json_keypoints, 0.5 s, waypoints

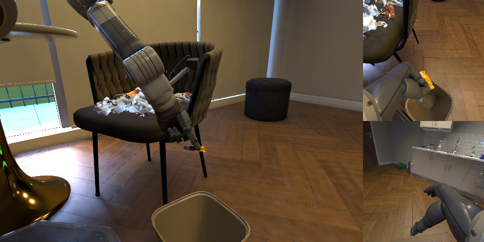R 468 -192 795, 54 -12 -83, 19 -95 25, 96, tips 15 -12 123, 21 106 124, 4 106 125, -13 107 122, -28 104 102. L 462 21 443, 20 -54 -82, -54 -76 37, 0, tips 18 -36 125, 19 -49 125, 6 -45 63, -10 -43 56, -22 -42 51. Camera 135 -367 678, 56 77 -31, 80 -60 -2
{"right": {"points": [402.6, -177.8, 894.7, 457.0, -136.6, 780.2, 478.5, -246.7, 809.5], "thumb": [14.9, -12.0, 123.1], "index": [21.1, 105.7, 124.2], "middle": [3.9, 106.3, 125.3], "ring": [-12.5, 106.7, 121.6], "little": [-28.2, 104.4, 102.2]}, "left": {"points": [437.5, 85.4, 540.9, 456.4, 13.2, 446.4, 467.2, 28.3, 439.1], "thumb": [18.3, -36.0, 125.3], "index": [18.9, -48.8, 124.9], "middle": [6.3, -44.9, 63.1], "ring": [-9.9, -43.1, 56.3], "little": [-22.2, -41.7, 51.4]}}

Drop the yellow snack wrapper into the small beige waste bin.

{"right": {"points": [402.6, -178.0, 894.6, 457.0, -136.8, 780.1, 478.6, -246.9, 809.4]}, "left": {"points": [415.1, 30.9, 441.2, 423.9, -43.0, 346.6, 435.5, -28.8, 338.7], "thumb": [16.8, -55.9, 117.3], "index": [20.6, -29.6, 116.0], "middle": [6.3, -44.9, 62.8], "ring": [-10.1, -43.6, 56.2], "little": [-21.2, -41.7, 50.4]}}
